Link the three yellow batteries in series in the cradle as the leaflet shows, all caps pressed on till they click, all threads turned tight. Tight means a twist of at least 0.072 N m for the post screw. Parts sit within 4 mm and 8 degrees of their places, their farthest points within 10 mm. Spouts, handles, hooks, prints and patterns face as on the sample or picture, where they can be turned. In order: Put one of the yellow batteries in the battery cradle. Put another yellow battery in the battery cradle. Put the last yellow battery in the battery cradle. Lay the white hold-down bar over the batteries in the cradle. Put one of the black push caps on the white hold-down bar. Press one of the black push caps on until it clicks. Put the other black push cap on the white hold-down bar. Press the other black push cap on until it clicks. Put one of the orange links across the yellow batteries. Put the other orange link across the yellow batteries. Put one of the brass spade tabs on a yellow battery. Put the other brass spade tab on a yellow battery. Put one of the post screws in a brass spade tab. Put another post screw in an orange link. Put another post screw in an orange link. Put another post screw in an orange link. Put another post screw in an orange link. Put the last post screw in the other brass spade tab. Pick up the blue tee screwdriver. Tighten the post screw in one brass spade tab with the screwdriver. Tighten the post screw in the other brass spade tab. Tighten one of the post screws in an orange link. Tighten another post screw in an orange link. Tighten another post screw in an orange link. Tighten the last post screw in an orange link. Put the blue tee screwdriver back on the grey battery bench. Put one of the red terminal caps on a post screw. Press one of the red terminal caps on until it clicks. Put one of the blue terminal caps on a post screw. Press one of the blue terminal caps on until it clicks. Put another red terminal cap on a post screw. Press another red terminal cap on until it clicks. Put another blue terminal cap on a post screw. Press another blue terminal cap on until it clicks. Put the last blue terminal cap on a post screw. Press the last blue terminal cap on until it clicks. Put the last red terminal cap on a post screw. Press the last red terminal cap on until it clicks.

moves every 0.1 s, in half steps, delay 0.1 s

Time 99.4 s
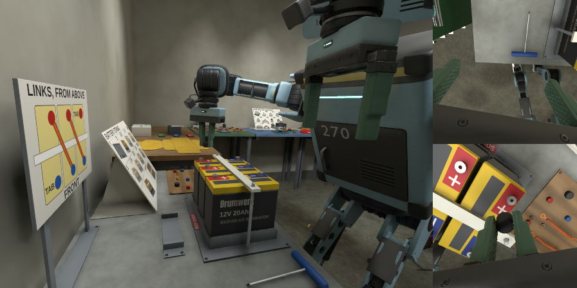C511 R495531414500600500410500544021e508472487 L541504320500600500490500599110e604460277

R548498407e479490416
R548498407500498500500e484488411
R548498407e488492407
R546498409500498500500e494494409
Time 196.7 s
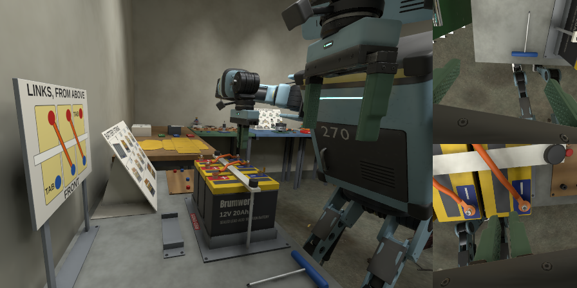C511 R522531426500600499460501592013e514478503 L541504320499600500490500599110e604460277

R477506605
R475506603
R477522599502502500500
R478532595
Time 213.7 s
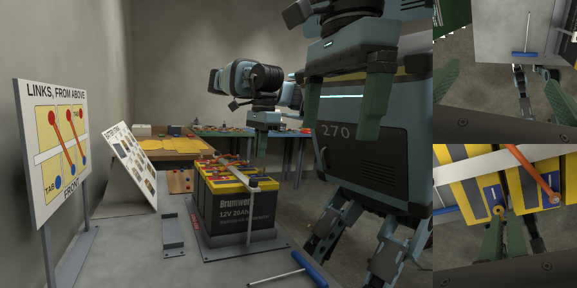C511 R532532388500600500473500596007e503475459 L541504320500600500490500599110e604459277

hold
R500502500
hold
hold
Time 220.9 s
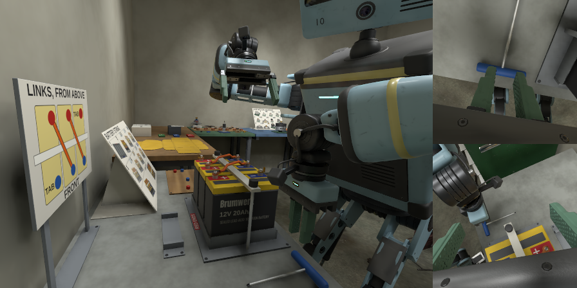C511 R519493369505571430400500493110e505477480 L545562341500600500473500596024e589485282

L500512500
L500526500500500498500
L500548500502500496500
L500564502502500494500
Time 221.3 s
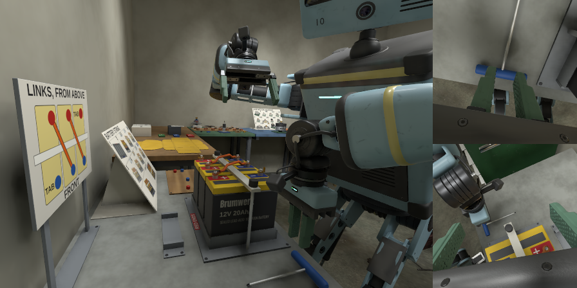C511 R519493369505571430400500494110e505477480 L545568341501600501473500596024e588489283

L502568502
L500562502500500496500e491532511
L500552500e491524511
L500540500
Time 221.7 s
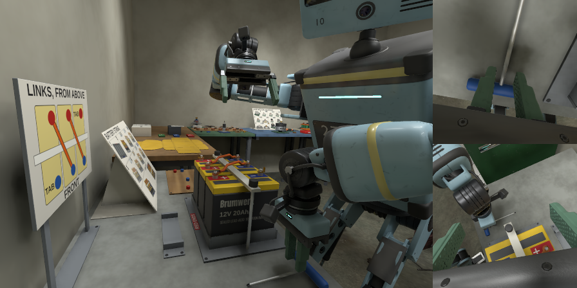C511 R519493369504571430400500494110e505477480 L545581342505600501473500596024e586496286

L500528500
L500518500
hold
hold
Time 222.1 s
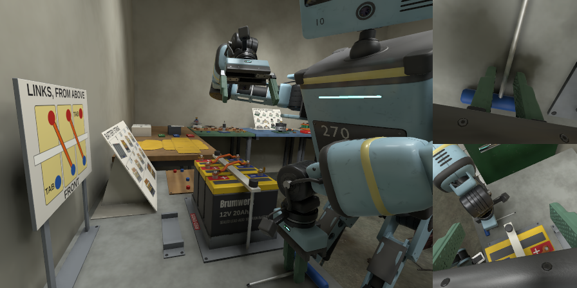C511 R519493369504571430400500494110e505477480 L545586342505600501473500596024e586499286

hold
L500500500500498500476
hold
hold
hold
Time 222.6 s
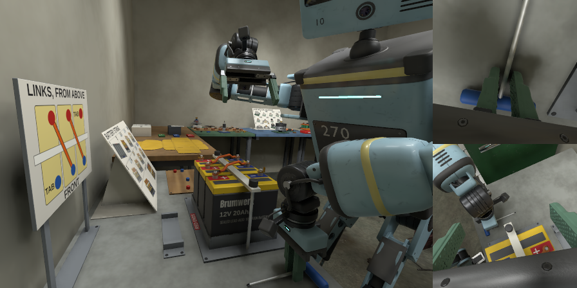C511 R519493369505571430400500494110e505477480 L545586342505600501472500596006e586499286

hold
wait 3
L500488500
L500470500
L500446500
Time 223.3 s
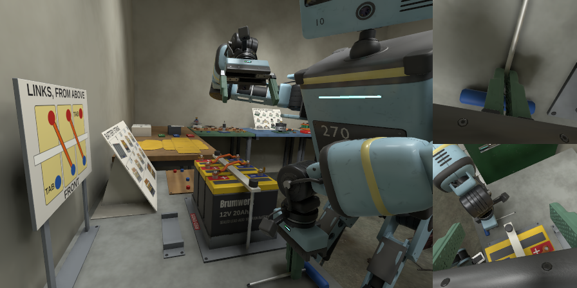C511 R519493369505571430400500494110e505477480 L545584342504600501472500596005e586498286

L500426500e505456488
L500410500e507444486
L500402500e509444489
L500398500e509444493
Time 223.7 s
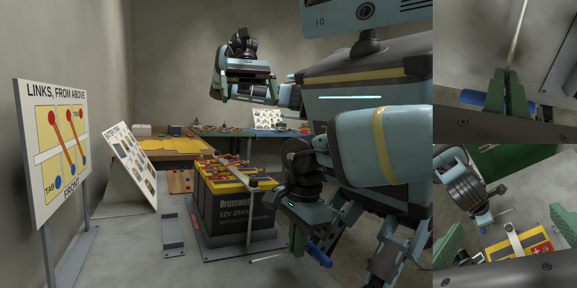C511 R519493369505571430400500494110e505477480 L545567342504600501472500596005e588487283

L500398498e511444493
L500398500e512446493
L500400500e508448501
L496406502504494496500e510454499
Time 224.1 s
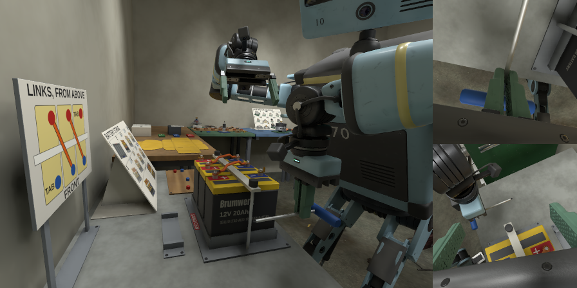C511 R519493369505571430400500494110e505477480 L545544342504600501472500596005e590475282

L492418505508486495500
L483436509513474491500
L479454513519462485500
L473464516523452481500
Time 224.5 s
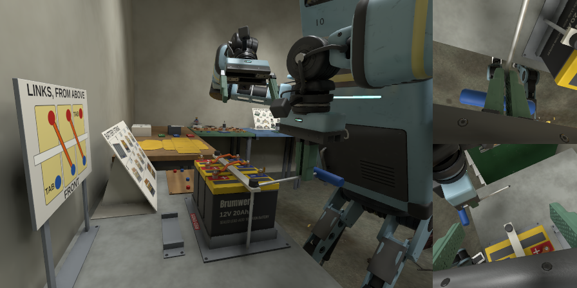C511 R519493369504571430400500494110e505477480 L543528343509599510458495590005e591470282

L469470516525448480500
L467472518527446480500e500508498
L465472518527444482500e500508498
L465474518527444482500e502510496
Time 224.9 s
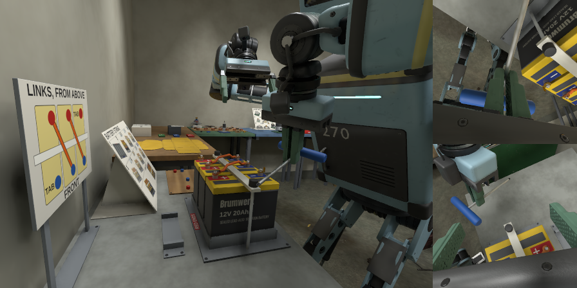C511 R519493369504571430400500494110e505477480 L536521347514593534425487565005e590472283

L465472518527444480500
L463470516527446480500
L463472516527446482500
L465474514525450484500
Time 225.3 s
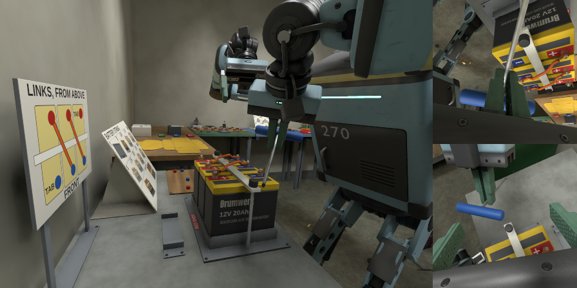C511 R519493369505571430400500494110e505477480 L528515350507581558404491525005e591475281

L469476512521456485500
L477482511517468489500
L486490505511480493500
L494496502504492496500e504494498
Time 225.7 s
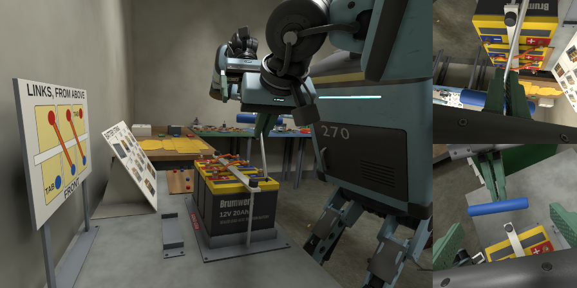C511 R519493369505571430400500494110e505477480 L522510353496572570400499496005e593476280

hold
hold
hold
R501506492
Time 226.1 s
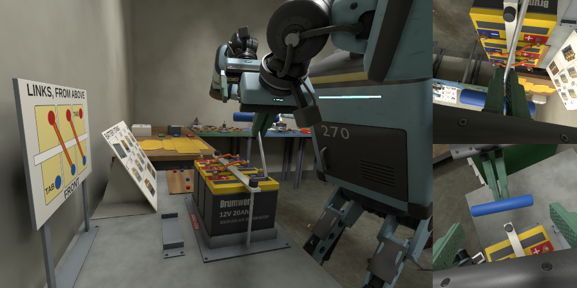C511 R519493369505571430400500494110e505477480 L521510353495571570400500493005e593475280

R503516484
R508528472500500498500
R508534464
R506536462
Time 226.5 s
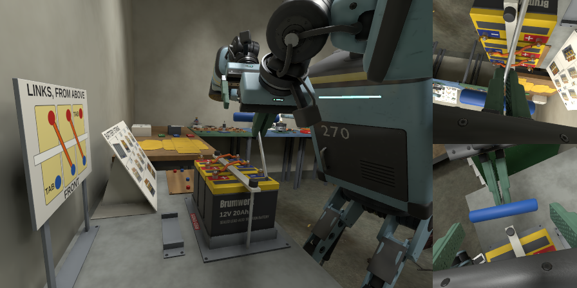C511 R520498363505571430400501494110e504479475 L521510353496571570400500494005e593475280

R506534466498502500500
R506526476
R503516486
R501506492
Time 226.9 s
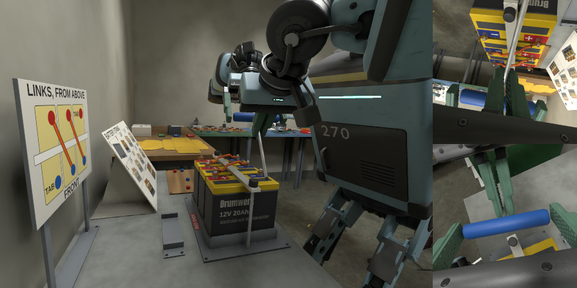C511 R521504357505571429400501494110e503482470 L521510353496571570400500494005e593475280

hold
hold
hold
R500500500500500500460
R500500500500500500460
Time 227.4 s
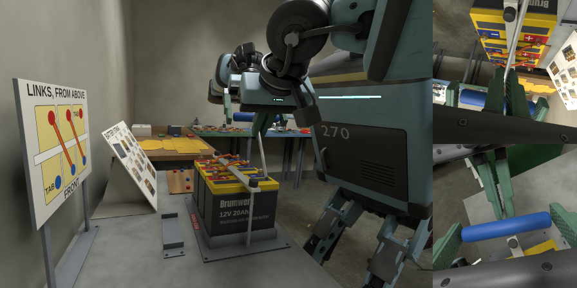C511 R521504357505570429400501494108e503482469 L521510353496571570400500494005e593475280

R500500500500500500460
R500500500500500500490
R500500500500500500490
R500500500500500500490
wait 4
L500500500500500500515
hold
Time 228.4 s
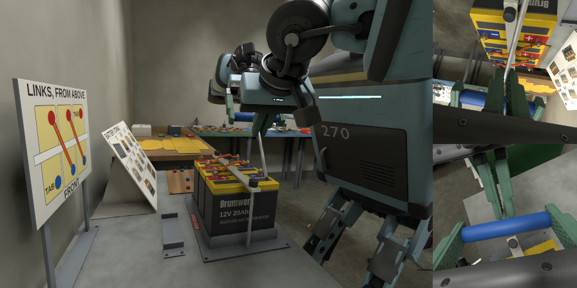C511 R521504357505570429400501494099e503482469 L521510353496571570400500494005e593475280

hold
hold
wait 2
L500494494
L501486486
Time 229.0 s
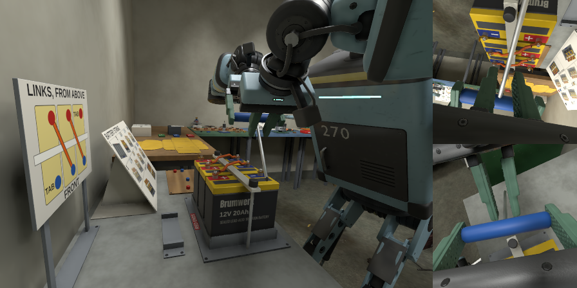C511 R521504357505571429400501494099e503483469 L522510352496571570400500494020e593475280

L502474472
L503468458
L502470446
L502478442
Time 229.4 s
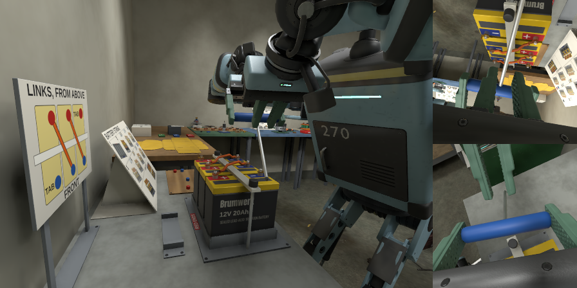C511 R521504357505570429400501494099e503482469 L522504344495571570400500493020e596474278

L503488454
L502496468
L501500484
hold
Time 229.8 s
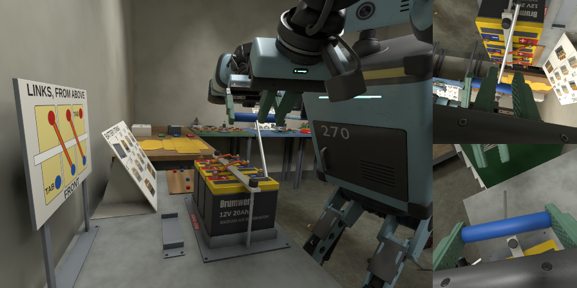C511 R521504357505571429400501494099e503483469 L523502336495571570400500493020e598474277

hold
R490496505508484501500 L504502498498506502500
R480492507514466503500 L506502494496514506500
R474486506522448507500 L511502493491522509500e498488504
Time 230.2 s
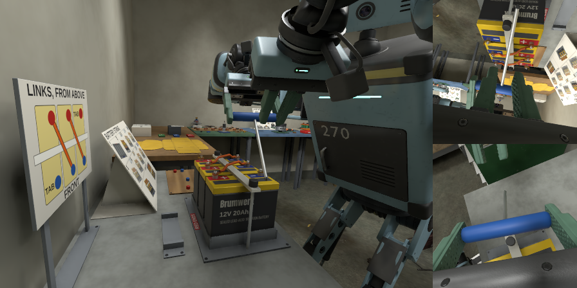C511 R519503358512574434402501482099e503482468 L523502335498572569400498498020e598474277

R474484506527434512500 L515504491487528511500
R480480505529422516500 L519502485483536515500
R492484501529412522500 L523504481479546519500
R506486502528406530500 L527502480477552521500
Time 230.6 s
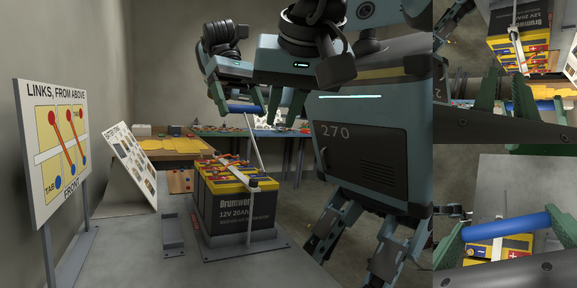C511 R515499359533588465427500431099e504476451 L527503333507581559404489527020e596471278

R524488508524404536500 L527504480475554520500
R537490518515404539500e520456441 L525504480475554520500
R548494531509404543500e517446479 L525502480477554521500e504478502
R551496545501404540500e509446513 L526502478477554521500
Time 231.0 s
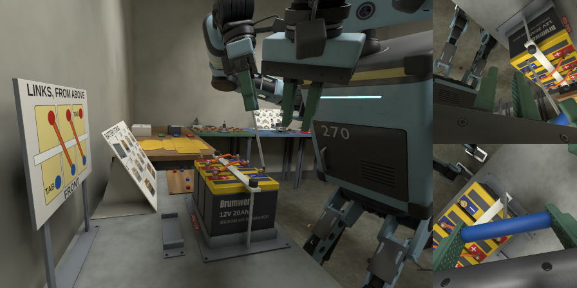C511 R522498363518598497492499400099e508467438 L533504328514592538426484565020e596468279

R548498557496404534500e500464536 L524502477476554523500
R538504567495404522500e497472550 L521506479477554521500
R525504570497404510500e492488558 L519502479475552520500
R518506565498406502500e489512551 L517500479477550521500
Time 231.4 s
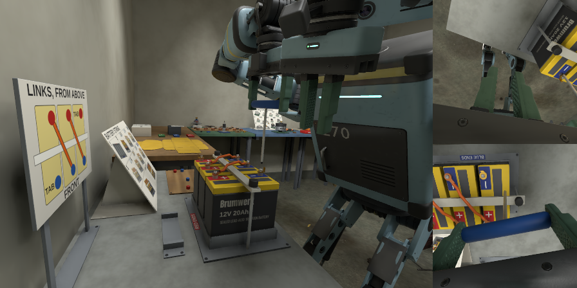C511 R531498377500600500561500421099e507461448 L538504323509598515460490591020e599465278

R512510557498408500500e489520545 L515500481481546519500
R509514545500420500500e495504542 L513502485485536513500
R506512528500442500500e500494530 L509500491489524509500
R503508514500466500500 L504500496494512506500
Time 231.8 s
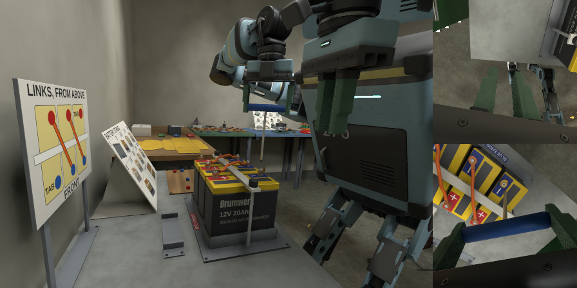C511 R533501387500600499595500468099e506462457 L541504320500600501488499599020e603464276

L502500498498504502500
L500500500
R498500500500500500500
R500500500
